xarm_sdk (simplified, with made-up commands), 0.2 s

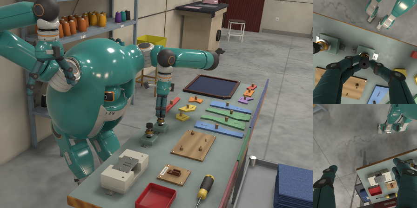R 285 -419 1126, 0 0 -100, 0 100 0, 126, tips 0 -75 146, 12 74 147, -12 74 147. L 378 30 928, 0 -1 -100, -53 85 -1, 16, tips 0 17 145, 12 -16 146, -12 -15 146. Base. Camera 1158 -962 1495, -58 71 -39, 76 65 6
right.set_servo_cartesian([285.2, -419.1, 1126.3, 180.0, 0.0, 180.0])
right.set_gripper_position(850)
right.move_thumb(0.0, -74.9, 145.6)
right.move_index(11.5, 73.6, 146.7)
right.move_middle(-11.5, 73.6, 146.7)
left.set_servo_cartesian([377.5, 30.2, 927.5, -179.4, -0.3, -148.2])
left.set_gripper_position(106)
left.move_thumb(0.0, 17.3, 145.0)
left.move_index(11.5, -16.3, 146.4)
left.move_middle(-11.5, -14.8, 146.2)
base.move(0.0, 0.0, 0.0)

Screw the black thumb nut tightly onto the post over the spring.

right.set_servo_cartesian([285.1, -419.2, 1126.4, 180.0, 0.0, 180.0])
left.set_servo_cartesian([377.6, 30.3, 927.5, -179.5, -0.1, -170.2])
left.set_gripper_position(6)
left.move_thumb(0.0, 11.3, 142.5)
left.move_index(11.5, -10.8, 144.4)
left.move_middle(-11.5, -10.8, 144.6)
base.move(-0.1, 0.1, 0.0)
